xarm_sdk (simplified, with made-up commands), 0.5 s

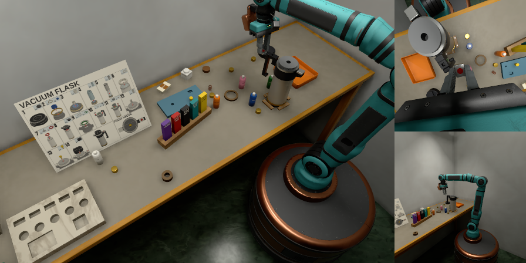R 454 143 257, -21 0 -98, -6 100 1, 23. Camera -294 839 1017, 53 -28 -80, -46 -89 1
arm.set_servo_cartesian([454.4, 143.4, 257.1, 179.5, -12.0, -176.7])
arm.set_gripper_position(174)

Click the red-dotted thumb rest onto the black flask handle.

arm.set_servo_cartesian([438.8, 99.4, 258.9, 180.0, -12.0, -160.5])
arm.set_gripper_position(3)
